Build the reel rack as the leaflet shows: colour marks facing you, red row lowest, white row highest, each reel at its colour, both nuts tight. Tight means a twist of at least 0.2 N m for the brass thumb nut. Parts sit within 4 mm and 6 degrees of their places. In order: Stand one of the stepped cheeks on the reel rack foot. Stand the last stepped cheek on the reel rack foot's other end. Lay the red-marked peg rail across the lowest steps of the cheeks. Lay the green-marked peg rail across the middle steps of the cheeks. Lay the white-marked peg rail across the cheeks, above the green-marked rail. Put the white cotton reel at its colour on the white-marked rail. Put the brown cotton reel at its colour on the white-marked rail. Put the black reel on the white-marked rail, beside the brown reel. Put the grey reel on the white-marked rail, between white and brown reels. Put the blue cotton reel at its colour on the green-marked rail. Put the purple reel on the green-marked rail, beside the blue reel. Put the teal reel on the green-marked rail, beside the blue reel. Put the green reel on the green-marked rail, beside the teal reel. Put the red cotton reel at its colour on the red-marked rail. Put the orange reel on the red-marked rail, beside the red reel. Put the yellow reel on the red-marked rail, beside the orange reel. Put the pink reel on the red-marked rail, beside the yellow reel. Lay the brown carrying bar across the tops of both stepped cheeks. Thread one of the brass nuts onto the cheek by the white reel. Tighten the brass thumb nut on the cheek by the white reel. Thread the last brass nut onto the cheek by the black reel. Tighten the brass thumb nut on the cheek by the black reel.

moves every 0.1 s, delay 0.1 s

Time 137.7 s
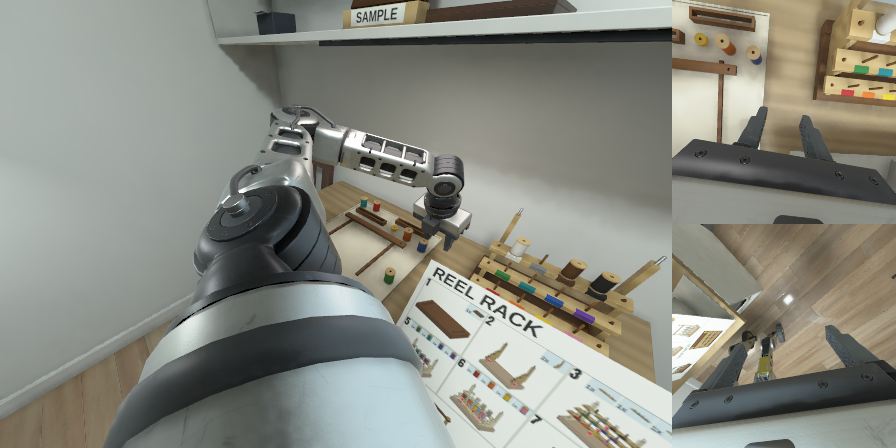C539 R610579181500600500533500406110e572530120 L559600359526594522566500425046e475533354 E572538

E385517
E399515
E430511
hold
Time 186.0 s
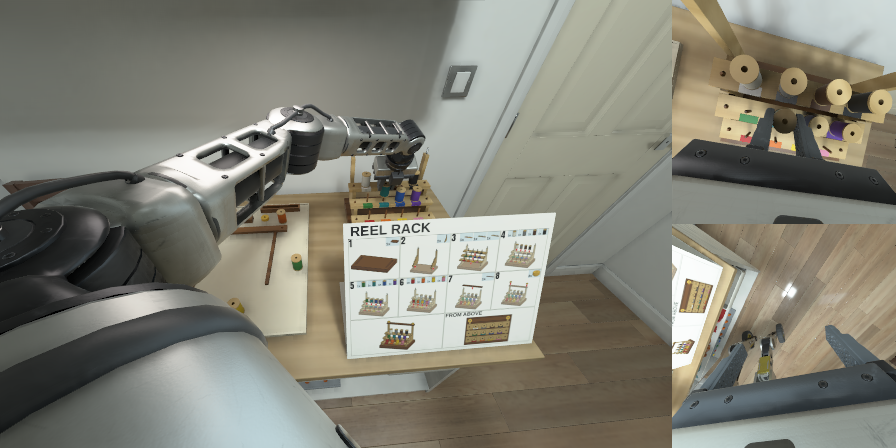C544 R618576246500600500578500437110e619528174 L538605400496591542600500510027e484539335 E540543

L500512500
hold
L500502500
hold
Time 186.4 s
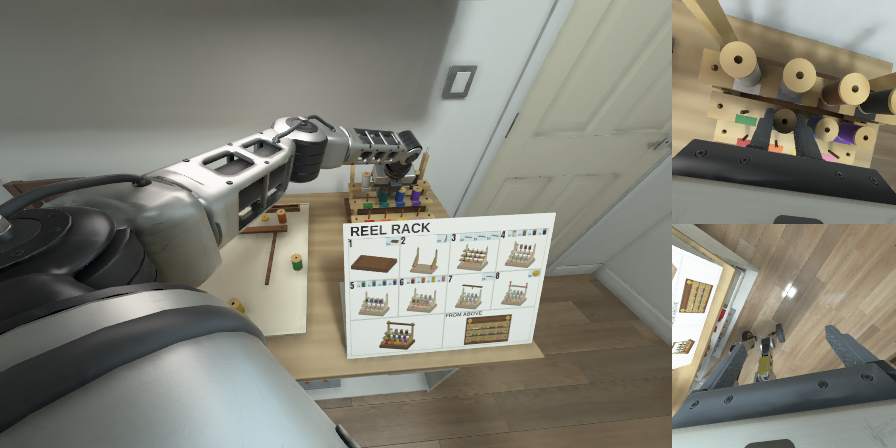C544 R618576246500600500578500437110e619528174 L538609400496590542600500510027e485542335 E540543

hold
L500502500499501500512
hold
L500501501500500500500
hold
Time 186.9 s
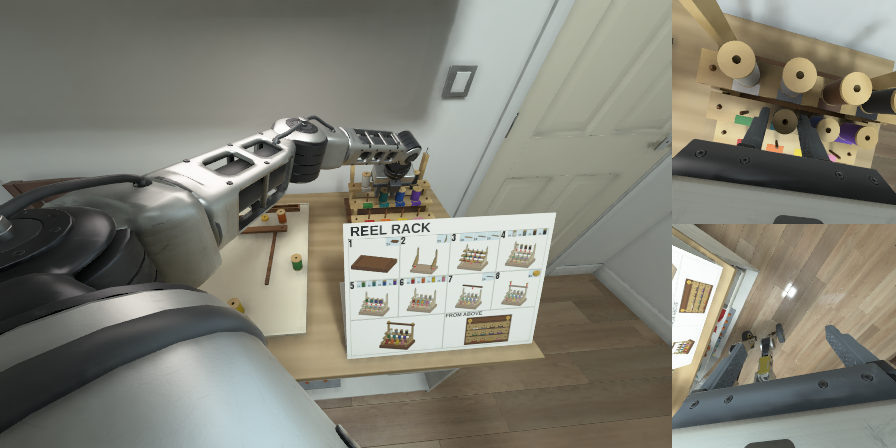C544 R618576246500600500578500437110e619528174 L538610400496591542600500509039e485542335 E540543

L500493500e500492501
L500481500
L497475498
L492478493
